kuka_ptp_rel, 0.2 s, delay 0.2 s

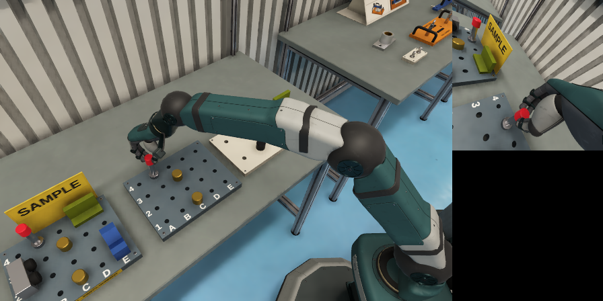R joints 25 37 65 41 0, 702 -284 106, 1 0 -100, 90 -43 1, 15, tips 15 29 124, 24 59 125, 6 59 125. Torso joints 474. Base. Camera 504 227 733, -2 -65 -76, -100 3 1

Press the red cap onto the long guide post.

PTP_REL {A1 0.02, A2 -0.03, A3 -0.22, A4 0.24, A5 -0.02}
GRIP(24.2)
SET_thumb({thumb_x 0.0, thumb_y -4.3, thumb_z 0.4})
SET_index({index_x 0.1, index_y 4.8, index_z 0.3})
SET_middle({middle_x 0.1, middle_y 4.5, middle_z 0.4})
